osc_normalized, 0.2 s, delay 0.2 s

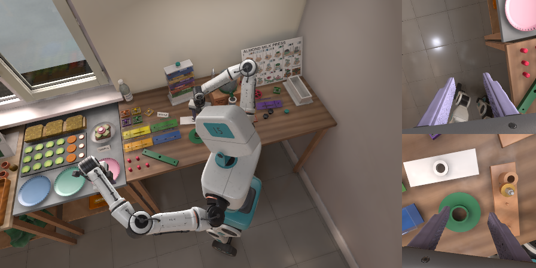R 349 -343 142, 0 -1 -100, -99 -11 1, 72. L 538 292 308, 0 0 -100, 56 -83 0, 53. Base. Camera -62 478 1391, 25 -48 -84, -92 -38 -5

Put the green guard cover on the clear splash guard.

[0.023, 0.078, -0.179, 0.002, -0.004, 0.008, -0.12, 0.000, 0.000, 0.000, 0.000, 0.000, 0.000, 0.18, 0.000, 0.000, 0.000]
